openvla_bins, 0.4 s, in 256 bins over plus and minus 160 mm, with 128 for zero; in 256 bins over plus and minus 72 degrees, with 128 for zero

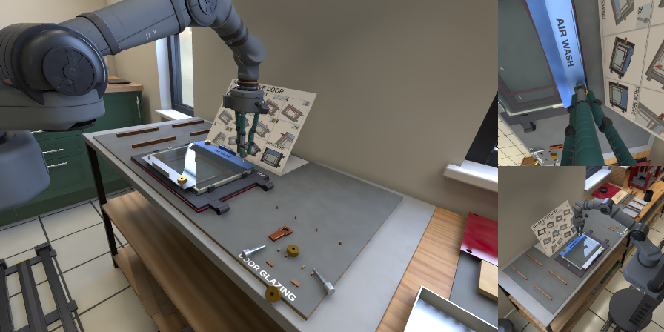R -18 -51 812, -7 90 42, 22 -40 89, 23. Base. Camera 385, 7 -90 -43

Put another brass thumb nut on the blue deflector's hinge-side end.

128 134 130 128 128 128 1 128 128 128
